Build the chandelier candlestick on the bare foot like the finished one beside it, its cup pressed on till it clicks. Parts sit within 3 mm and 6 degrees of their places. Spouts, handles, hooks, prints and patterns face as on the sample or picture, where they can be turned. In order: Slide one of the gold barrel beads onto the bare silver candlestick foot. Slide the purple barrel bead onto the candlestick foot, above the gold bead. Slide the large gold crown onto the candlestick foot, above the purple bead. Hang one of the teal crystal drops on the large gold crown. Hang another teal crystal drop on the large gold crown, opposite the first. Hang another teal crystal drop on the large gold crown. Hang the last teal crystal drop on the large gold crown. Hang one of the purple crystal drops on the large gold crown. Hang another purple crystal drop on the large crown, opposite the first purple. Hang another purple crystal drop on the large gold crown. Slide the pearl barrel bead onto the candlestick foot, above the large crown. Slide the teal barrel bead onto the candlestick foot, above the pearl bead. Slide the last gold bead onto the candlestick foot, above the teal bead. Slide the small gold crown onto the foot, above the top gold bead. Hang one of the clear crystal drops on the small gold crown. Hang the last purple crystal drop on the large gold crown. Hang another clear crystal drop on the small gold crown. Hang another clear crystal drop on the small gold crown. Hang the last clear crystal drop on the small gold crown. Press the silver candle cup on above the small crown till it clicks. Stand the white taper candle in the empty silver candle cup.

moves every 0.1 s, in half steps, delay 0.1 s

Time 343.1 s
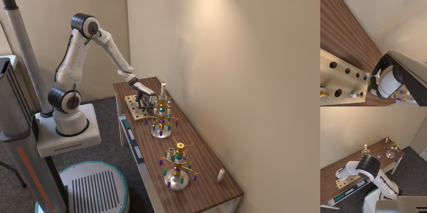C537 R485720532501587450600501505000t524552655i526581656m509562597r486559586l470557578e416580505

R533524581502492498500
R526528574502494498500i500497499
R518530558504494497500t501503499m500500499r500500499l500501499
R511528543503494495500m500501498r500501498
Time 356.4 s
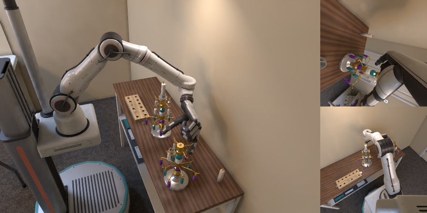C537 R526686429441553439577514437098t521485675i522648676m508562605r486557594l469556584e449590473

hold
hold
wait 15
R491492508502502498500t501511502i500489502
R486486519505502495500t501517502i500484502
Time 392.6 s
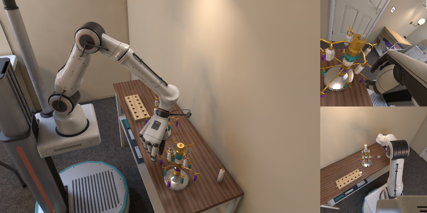C537 R502703422499600496452496412015t530542677i529599678m507557591r486554584l470553577e433577461

hold
R498500500
hold
R500500498
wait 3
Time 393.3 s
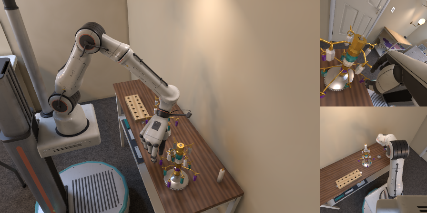C537 R502703422499600496452496412015t530542677i529599678m507557591r486554584l470553577e433577461

Rt499515500i501491501
hold
Rt500513499i501491500
Rt500506499i500491500
Ri499491499
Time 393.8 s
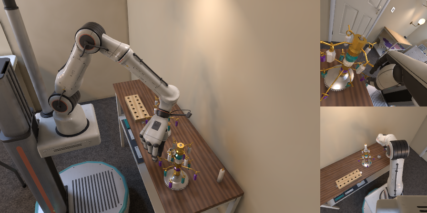C537 R502703422499600496452496412000t529555677i531590679m507557591r486554584l470553577e433577461

Rt500501500i499491500
Ri499493499
hold
Ri500495498
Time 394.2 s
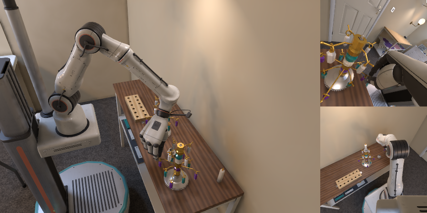C537 R502703422499600496452496412000t530557677i530580679m507557591r486554584l470553577e433577461

Rt500501499i500494498
Rt501502498i501492497
Rt501503498i501492498
Rt505498498i500499498
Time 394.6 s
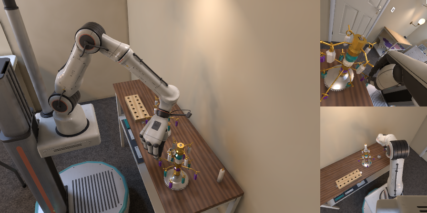C537 R502703422499600496452496412000t530556677i530577678m507557591r486554584l470553577e433577461

Rt511482499i498509501
Rt511482498
R498498500t504480500i497509500
Rt494495501i500509500
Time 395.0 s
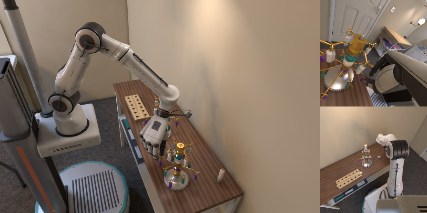C537 R502703422499600496452496412007t539542675i529583678m507557591r486554584l470553577e433577461

Rt491502502
Rt492506502
Ri501501500
hold
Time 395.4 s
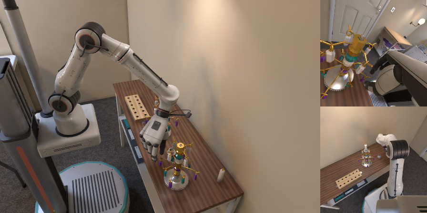C537 R502703422499600496452496412015t532538677i529591678m507557591r486554584l470553577e433577461

Rt499501500
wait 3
R498500498
R497500495
R494498493
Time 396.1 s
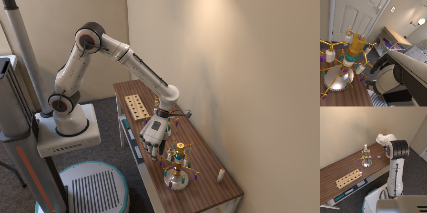C537 R502703422499600496452496412013t530540677i530591678m507557591r486554584l470553577e433577461

R494498489
R494498489
R494498489
R494498491
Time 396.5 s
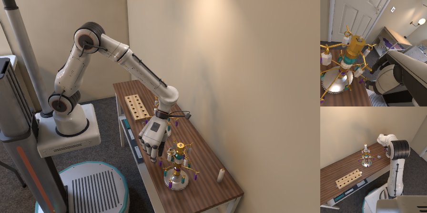C537 R501703420499600496452496412013t530540677i530591678m507557591r486554584l470553577e432576460

hold
R498498498
hold
hold
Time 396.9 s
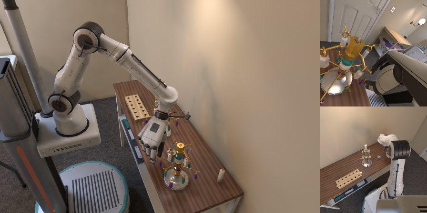C537 R500703419499600496452496412013t530540677i530591678m507557591r486554584l470553577e432576460

hold
R500496502
R501494504
R502488508
R502482510
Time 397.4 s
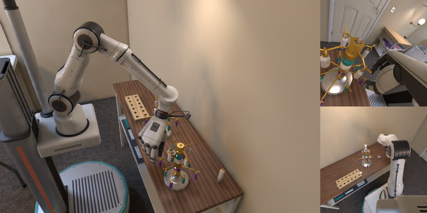C537 R500702419499600496452496412013t530540677i530591678m507557591r486554584l470553577e432576460

R502474508
R501468506500498500500
R502458502500494502500
R501450496501488506500
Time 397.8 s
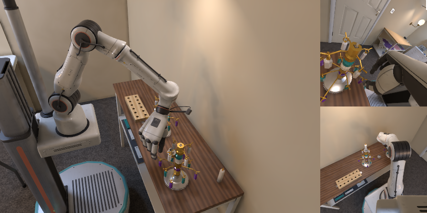C537 R501696421499600496453496412013t530540677i530591678m507557591r486554584l470553577e429575461

R500442488504480509500
R502436481505472513500
R505430476503466516500
R507430474504460518500
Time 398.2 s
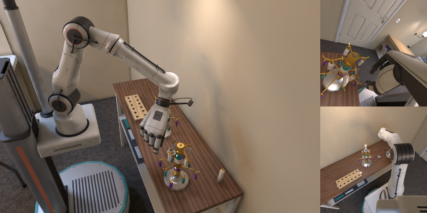C537 R501683418491600498469495405013t530540677i530591678m507557591r486554584l470553577e423572461

R508434472502456520500
R512438471500454520500
R517448472498452521500
R521458473498454519500
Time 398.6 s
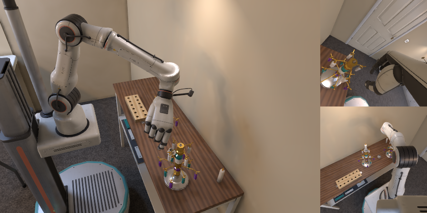C537 R503669411477597494504495400013t530540677i530591678m507557591r486554584l470553577e417570460

R526474476497456517500
R527486480495460515500
R523500485494466511500
R520512488496474509500
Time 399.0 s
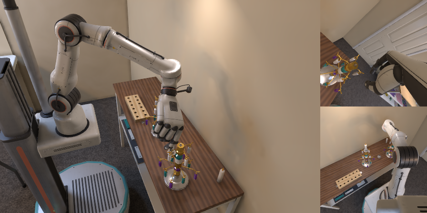C537 R508663406467593483535495407013t530540677i530591678m507557591r486554584l470553577e416569460

R513524493499484504500
R505530497498492500500
R500530500
R498526502
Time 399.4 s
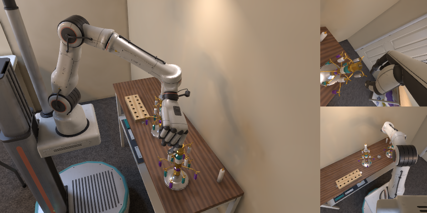C537 R511669404466591478545495411013t530540677i530591678m507557591r486554584l470553577e419570459

R496518503
R496510503
R498504502
hold
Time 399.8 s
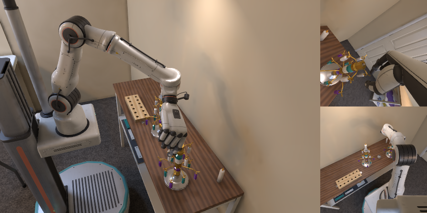C537 R511672404466591477545495411013t530540677i530591678m507557591r486554584l470553577e420571459

R498500500
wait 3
Rt499514500i500491500
hold
Ri500491500
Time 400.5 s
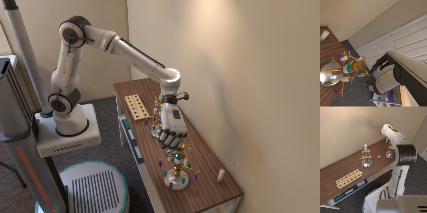C537 R511673404467591477545495411010t530542677i530590678m507557591r486554584l470553577e420571459

Rt500505500i500492500
hold
hold
hold
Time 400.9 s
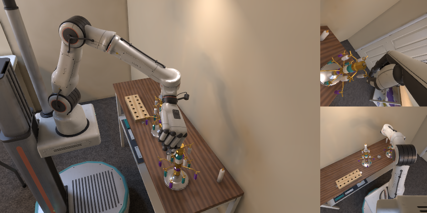C537 R511673404467592477545495411000t529554677i530578678m507557591r486554584l470553577e420571459

hold
Rt500501499i500499499
hold
Rt501502498
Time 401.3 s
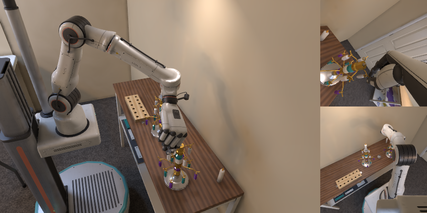C537 R511673404467592477545495411000t529554677i530577678m507557591r486554584l470553577e420571459

Ri500498499
Rt510487499i500509500
Rt511481499i499509501
Rt507479499i498509500
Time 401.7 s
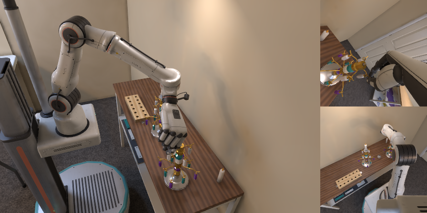C537 R511673404467591477545495411000t532553676i530578677m507557591r486554584l470553577e420571459

Rt496491501i500509500
Rt492501502
Rt492505502
Ri500501500
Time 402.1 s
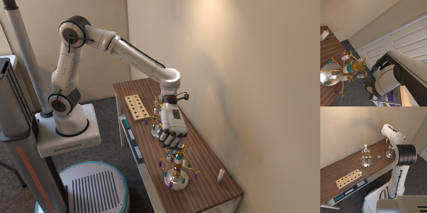C537 R511673404467591477545495411018t534535677i529591678m507557591r486554584l470553577e420571459

Rt498503500
hold
hold
R498496500t491493499i493508500m501503513r499504510l500501505
R498492500
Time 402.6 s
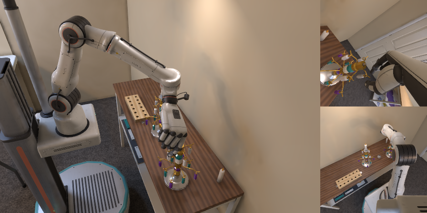C537 R511673404467591477545495411013t530540677i529592678m508557591r486554584l470553577e420571459

R498486500r500503508
R498482500i497502500m500503505l501501502
R498476500m500501502r500500501l501501502
R498470502m500501502
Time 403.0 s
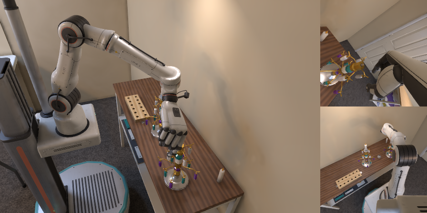C537 R511670405467592477545495411026t522533676i522601678m508561604r486557593l470555583e419570459

R499472513502504500500
R497480525502510498500
R494490542499516494500l500500501
R493502555498522492500
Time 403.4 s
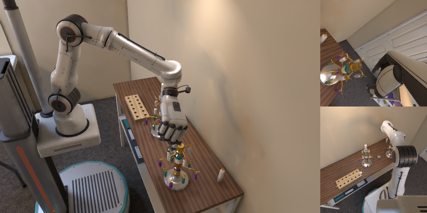C537 R511665408467592480541494409027t521533676i521601678m509561605r486557594l470555584e417570460

R491518567498528490500
R493530575500534490500
R492546581500538490500
R496556580500540490500
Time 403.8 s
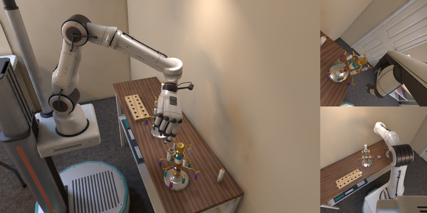C537 R510669424471595485519491402027t521533676i521601678m509561605r486557594l470555585e420571463

R500566578498542492500
R505572573498542492500
R510582567500540492500
R518584556503538493500
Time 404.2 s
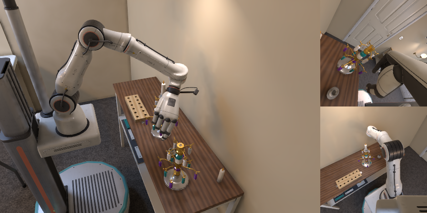C537 R510684441475597492487488402027t521533676i521601678m509561605r486557594l470555585e433577468

R523586540505538495500
R529586531505536495500
R532580518505532495500
R531576510507528496500
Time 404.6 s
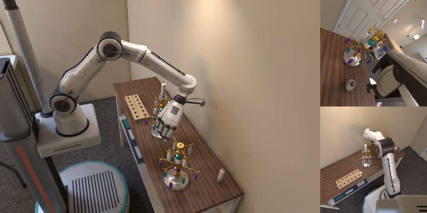C537 R516703450478598499461490409027t521533676i521601678m509561605r486557594l470555585e449589471

R527564503507524496500
R522550499505518497500
R516530499504510497500
R508514498504504497500
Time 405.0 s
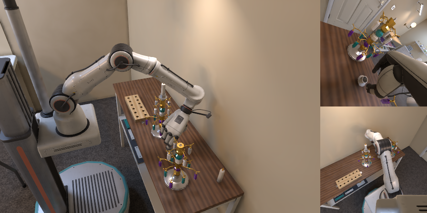C537 R522716451479598506446494416027t521533676i521601678m509561605r486557594l470555585e460601470

R502502498502502498500
hold
hold
hold
R498504500
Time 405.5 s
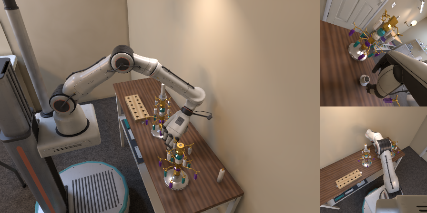C537 R523717451480598507445495417027t521533676i521601678m509561605r486557594l470555585e461603470

R498510500
R498522500
R500530500
R498536500
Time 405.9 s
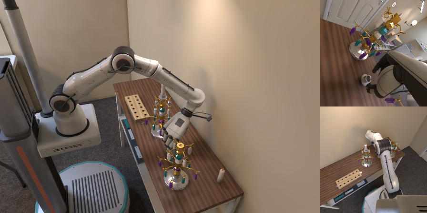C537 R523720451480598507445495417027t521533676i521601678m509561605r486557594l470555585e462604470

R498532500
R498522498
R500510498
hold
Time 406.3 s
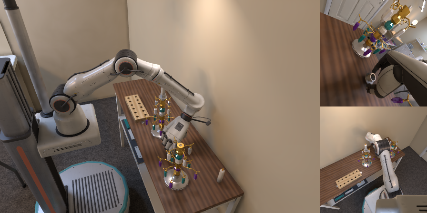C537 R523727451480598507445495417027t521533676i521601678m509561605r486557594l470555585e464607470

hold
R498498500
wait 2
Rt500504500i500496500
hold
Ri500496500
Rt500503500i500495500
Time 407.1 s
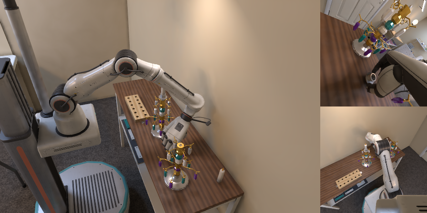C537 R523727451480598507445495417023t521536676i522599678m509561605r486557594l470555585e464608470

Rt500503500
Rt500503500i500495500
Rt500503500i500495500
Rt500503500i500495500
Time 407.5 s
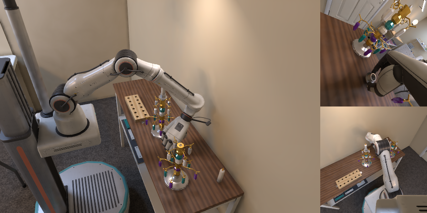C537 R523727451480598507445495417018t522539676i522594678m509561605r486557594l470555585e464608470

Rt500503500i500495500
Rt500503500i500498500
Rt500503499i500495498
Rt501513497i502486496m500500496r500500496l501501497
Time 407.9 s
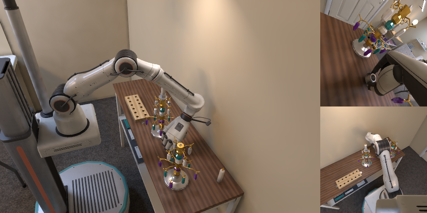C537 R523727451480598507445495417014t522541677i522590679m509561605r486557594l470555585e464608470

Rt501521494i503478493l501501496
Rt502524492i504477492m500500495r500500496
Rt501525492i503477492m500500495r500500496l501501496
R498494500r500500496
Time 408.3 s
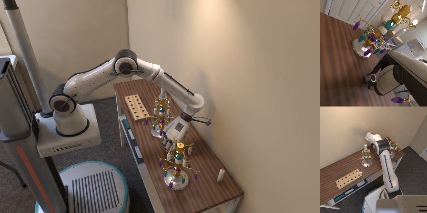C537 R523727451480598507445495417011t522542676i523588678m509562602r486557590l470556581e464608470

R498488500t502524493m500500496r500501496l501501497
R498480500m500500496r500501496l500501497
R498472498
R498466498m500500496r500501496l500501497
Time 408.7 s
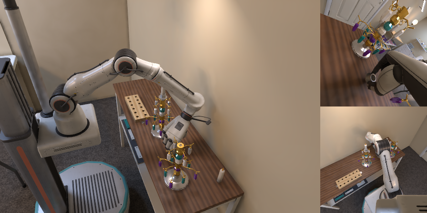C537 R523725451480598507445495417011t522543676i522588678m509562596r486558586l470557577e463606470

R498456498m500500496r499501496l500501497
R496442499500498500500
R495428497500496500500m500501497r499502498l500501498
R493416495500494500500
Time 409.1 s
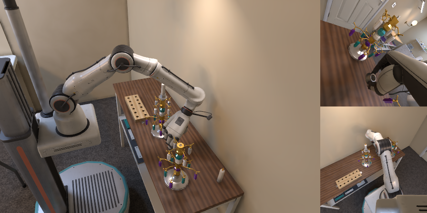C537 R523715451481598507446495416011t522543676i522588678m509562592r486559581l469559573e460601470

R492406491498492500500
R491398486498488500500m500501499r500502499
R492394479498488502500
R494392473498486502500
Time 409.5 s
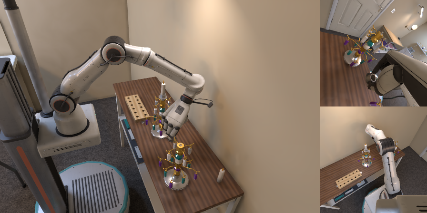C537 R521695449481598505451495413012t522543676i522588678m509563590r486560580l469559573e451591469

R497400466498486502500
R497404458498484500500
R498418449500484500500
R502428440500486502500
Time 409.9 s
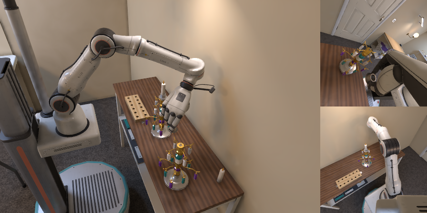C537 R521673442480598503461495408012t522543676i522588678m509564589r486561580l469559572e442583467

R503444436500486502500
R503458436498486500500
R504468440498488500500
R504480448500490500500
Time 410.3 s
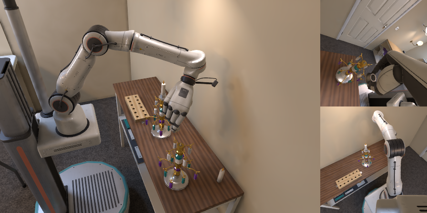C537 R521660428479598501471495404012t522543676i522588678m509564589r486561580l469559572e438580463

R503488463
R500492480498496498500
R500496490
hold
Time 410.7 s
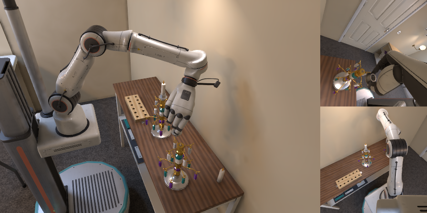C537 R522658420479598500477495403012t522543676i522588678m509564589r486561580l469559572e437579460

hold
hold
hold
R498498498
R499498496
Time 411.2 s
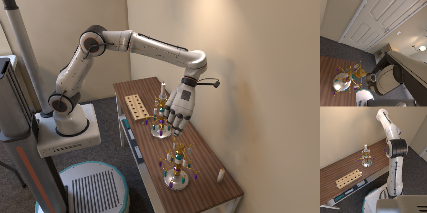C537 R522658419479598499477494403012t522543676i522588678m509564589r486561580l469559572e437579460

R503500487
R508502478502500498500
R512506471
R512506471
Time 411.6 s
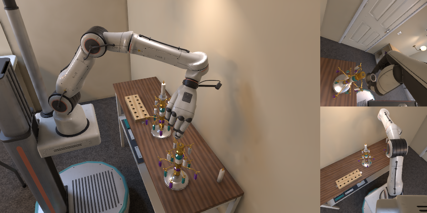C537 R524658416480598500477495403012t522543676i522588678m509564589r486561580l469559572e438580459

R511508475500500498500
R507508482
R502510489t501524492
R499512496500500498500
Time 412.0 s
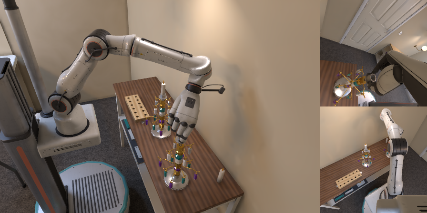C537 R527660411480598500477496403012t522543676i522588678m509564589r486561580l469559572e441582457

R498510500
R496508501
R496508501
hold
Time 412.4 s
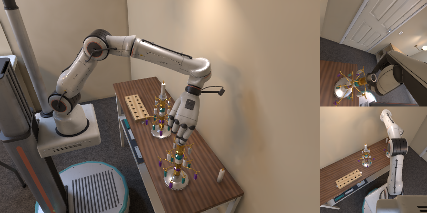C537 R527662410481598500477496403012t520543676i522588678m509564589r486561580l469559572e441582457

hold
R498508500
R498510500
R496514501
R496516501
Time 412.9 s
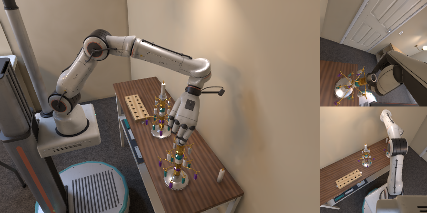C537 R527663410481598500477496403012t520543676i522588678m509564589r486561580l469559572e441582457

R496522501
R496530501
R496532501
R496526501
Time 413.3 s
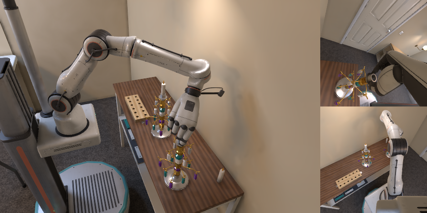C537 R527664410482598500477496403011t519543675i522588677m509564589r486561580l469559572e441582457

R494522501
R494518501
R494512501
R494506501
R496502501
R496502501
hold
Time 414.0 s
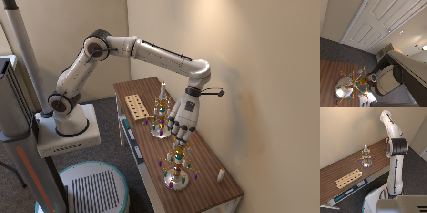C537 R527664410481598500477496403012t519543675i522588678m509564589r486561580l469559572e441583457

hold
hold
R496500501
R496498501
R496496501
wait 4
